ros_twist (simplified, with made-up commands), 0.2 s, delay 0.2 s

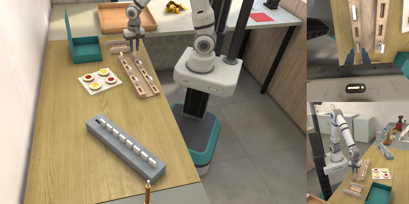R 119 -382 880, 0 1 -100, 71 -70 -1, 23. Base. Camera 1229 176 1612, -69 -26 -68, -39 92 4

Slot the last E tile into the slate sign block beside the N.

twist: {linear: {x: -0.001, y: -0.001, z: -0.053}, angular: {x: 0.00, y: 0.00, z: 0.00}}
gripper: {position: 0.023}
cmd_vel: {linear: {x: 0.000, y: 0.000}, angular: {z: 0.00}}
